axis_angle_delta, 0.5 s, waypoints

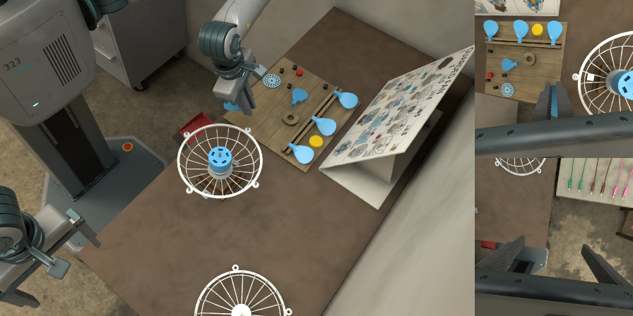R 508 -268 237, 0 0 -100, 0 -100 0, 128. L 498 297 141, 18 23 -96, 27 -95 -18, 11. Base. Camera 841 -210 952, -29 40 -87, 78 63 3

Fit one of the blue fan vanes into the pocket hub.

right position: 0.0 0.0 0.0; rotation: 0.10 -0.96 0.24 0.1
left position: 1.1 -13.3 3.5; rotation: -0.94 0.24 0.24 10.2; gripper: 0.9
base: 0.0 0.0 0.0
